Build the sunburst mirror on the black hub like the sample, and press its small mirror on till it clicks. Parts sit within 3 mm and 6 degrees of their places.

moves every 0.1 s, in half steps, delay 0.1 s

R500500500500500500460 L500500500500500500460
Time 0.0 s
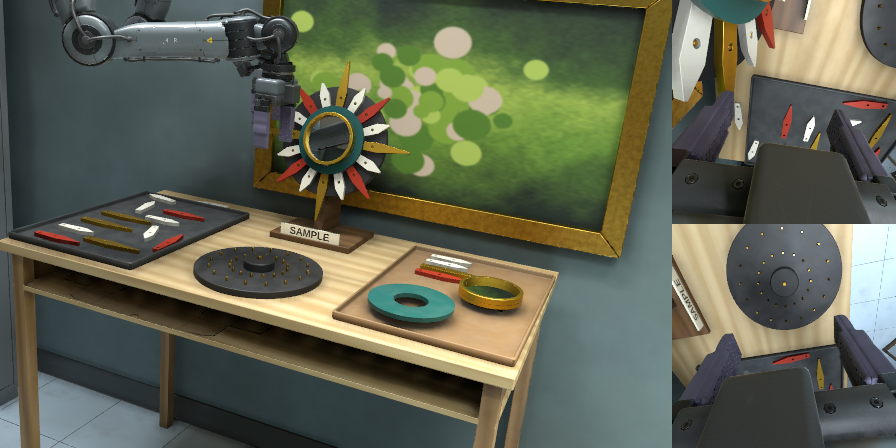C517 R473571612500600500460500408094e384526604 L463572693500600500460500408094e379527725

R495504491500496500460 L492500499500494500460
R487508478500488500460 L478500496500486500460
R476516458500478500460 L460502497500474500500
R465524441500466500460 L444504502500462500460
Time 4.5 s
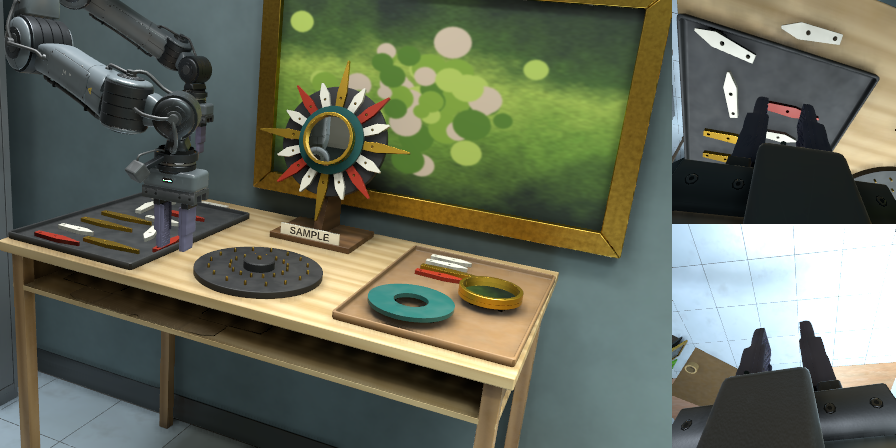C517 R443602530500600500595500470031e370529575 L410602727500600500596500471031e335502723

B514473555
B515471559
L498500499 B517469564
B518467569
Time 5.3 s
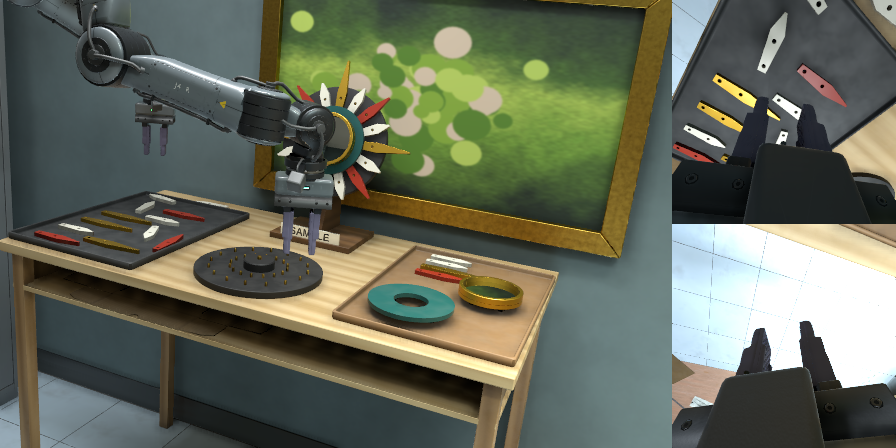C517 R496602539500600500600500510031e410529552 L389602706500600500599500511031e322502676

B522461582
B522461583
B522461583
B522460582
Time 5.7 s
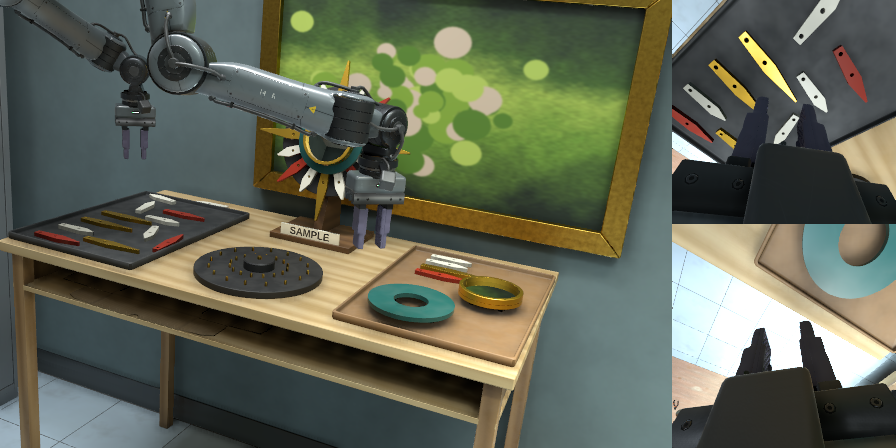C517 R527602555500600500594500534031e440529546 L380602690500600500593500536031e323502644

B522460582
B522461581
B521463579
B520464576
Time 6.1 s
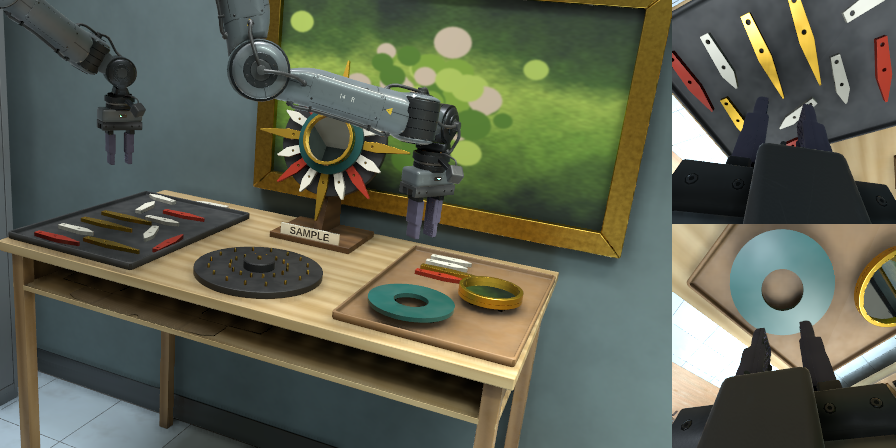C517 R552602578500600500582500557031e470529548 L377602672500600500582500558031e333502613

B520465573
B519466570
B517468567
B516470562
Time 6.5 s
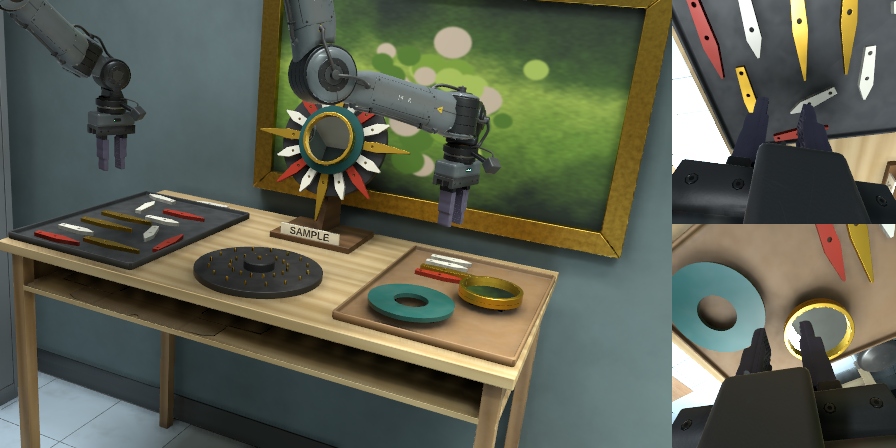C517 R569602603500600500568500574031e496529556 L377602656500600500567500574031e347502588

B515473557
B513475552
B512478547
B510480541
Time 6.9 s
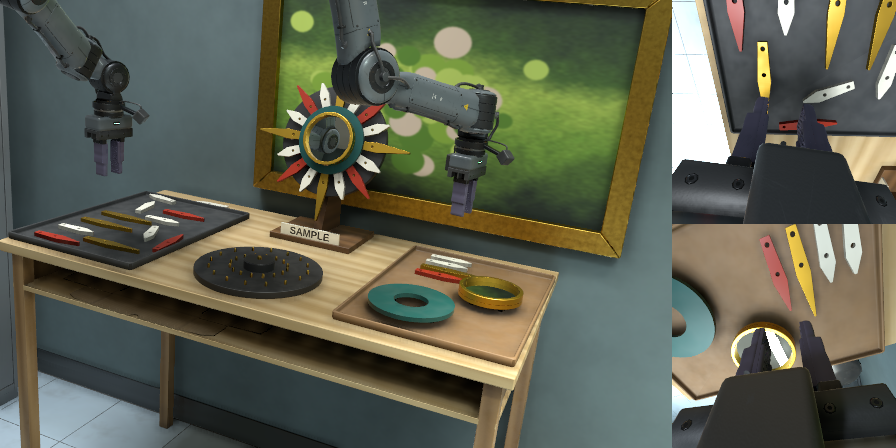C517 R577602623500600500556500583031e515529566 L379602646500600500555500584031e363502572

B508483534
B507486528
B505490522
R499500502 B504493515
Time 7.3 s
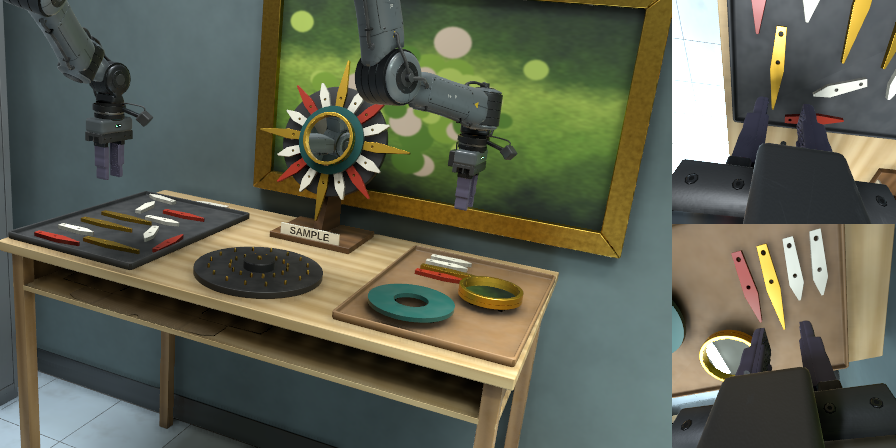C517 R581602637500600500546500589031e525529574 L382602638500600500545500589031e374502563

B502496508
hold
hold
hold
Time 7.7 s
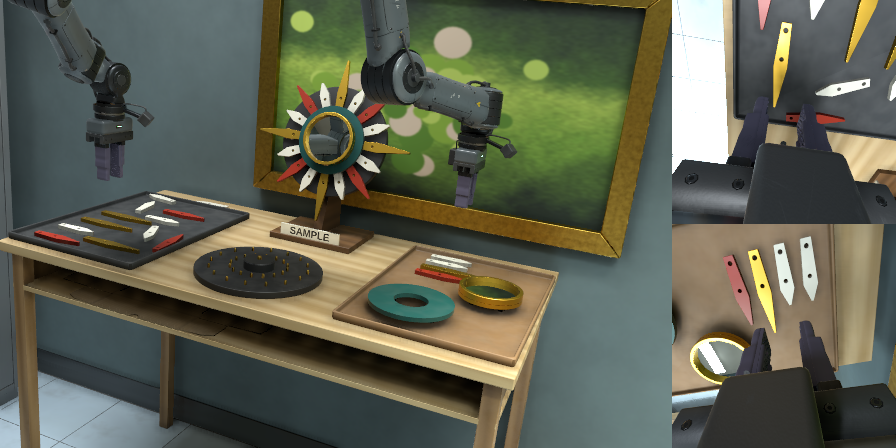C517 R582602641500600500543500590031e528529576 L382602636500600500542500591031e377502561

hold
hold
R500508500e500508500 L500508500e500508500
R500520500e500520500 L500520500e500520500
R500534500e500534500 L500534500e500534500
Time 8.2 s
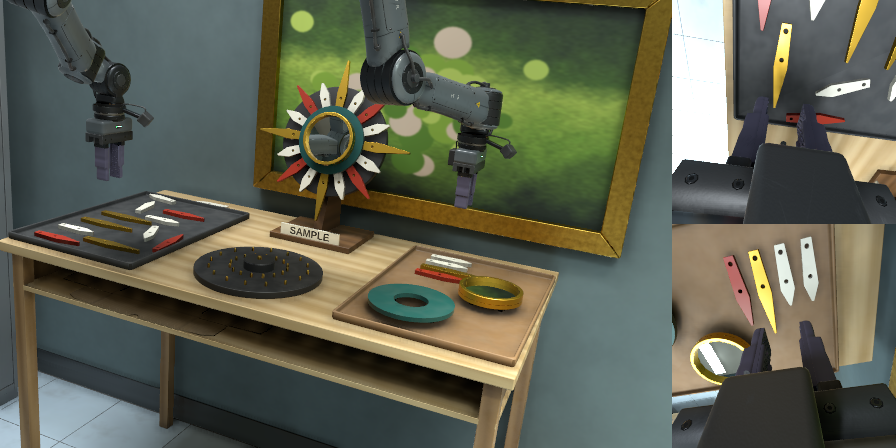C517 R582603641500600500544500590031e528530576 L382603636500600500542500591031e376502561

R500546500e503540499 L500546500e497542501
R500552500e505540498 L500552500e497544503
R500546500e503540499 L500546500e497542501
R500542500e500540500 L500542500e500540500
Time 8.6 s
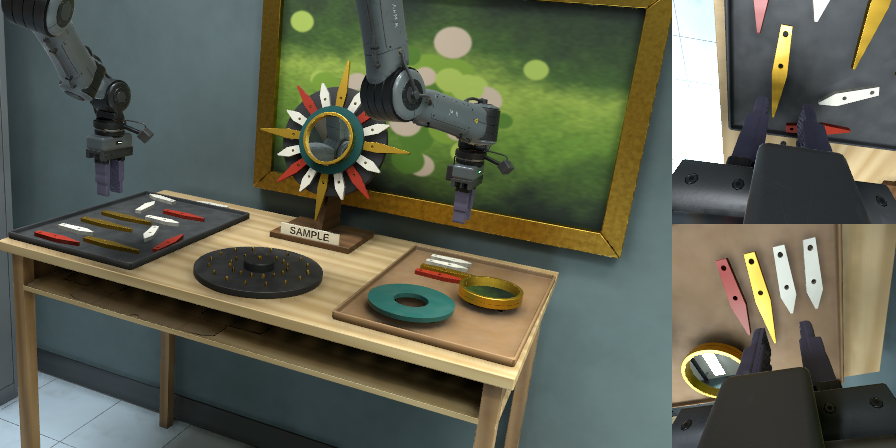C517 R582613641500600500544500590031e529538576 L382613636500600500542500591031e376511561

R498538499e500540500 L498538499e501538498
R498538499e500540500 L498538499e501538498
R500538500e500540500 L500538500e501538498
R500538500e499540502 L500538500e500540500
